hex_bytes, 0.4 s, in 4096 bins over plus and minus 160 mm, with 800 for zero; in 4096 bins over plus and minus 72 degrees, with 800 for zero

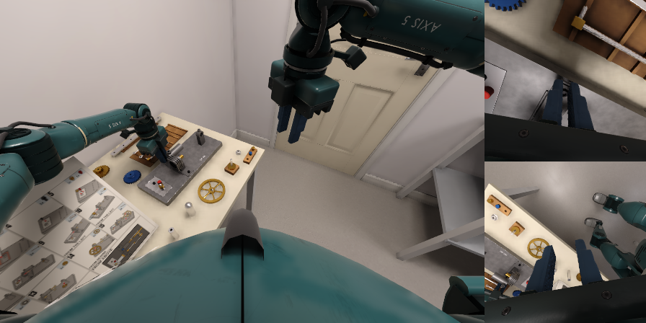R 94 249 288, 0 100 -1, 47 -1 -88, 28. L -310 552 478, 7 100 -2, 23 0 97, 9. Base. Head 0 50. Camera 592, 0 77 64, 100 0 0

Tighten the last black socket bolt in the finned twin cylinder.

800800800800800800BF57EA8308038617FDDB2FFF800800800800800
